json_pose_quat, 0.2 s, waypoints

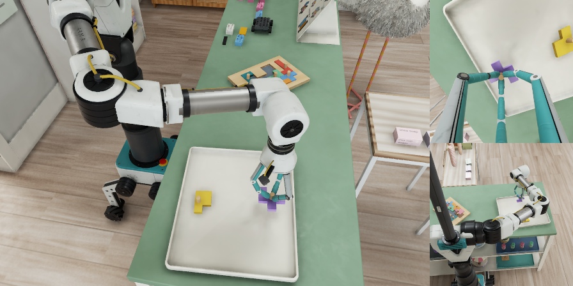R 604 -476 896, 0 0 -100, -65 76 0, 7, tips 0 -10 197, 8 5 198, -9 5 198. Base. Camera 573 -977 1660, -15 65 -75, 98 19 -3
{"arm": {"position": [0.604, -0.476, 0.896], "rotation": [0.000, -0.345, 0.939, 0.000], "gripper": 0.007, "thumb": [0.000, -0.010, 0.197], "index": [0.008, 0.005, 0.198], "middle": [-0.009, 0.005, 0.198]}, "base": [0.000, 0.000, 0.000]}

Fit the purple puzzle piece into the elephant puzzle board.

{"arm": {"position": [0.601, -0.458, 0.904], "rotation": [0.000, -0.353, 0.936, 0.001], "gripper": 0.015, "thumb": [0.000, 0.007, 0.191], "index": [-0.016, -0.008, 0.186], "middle": [0.015, -0.009, 0.186]}}
